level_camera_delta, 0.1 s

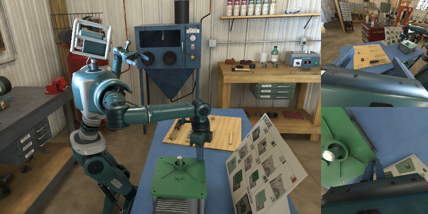R 139 545 821, 1 100 1, 46 -1 89, 9. L -137 292 1554, 78 24 -58, -61 12 -78, 110. Base. Camera 682, -1 37 93, 100 4 0

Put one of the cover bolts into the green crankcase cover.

R500502500500500500492 L500500500 B500500500
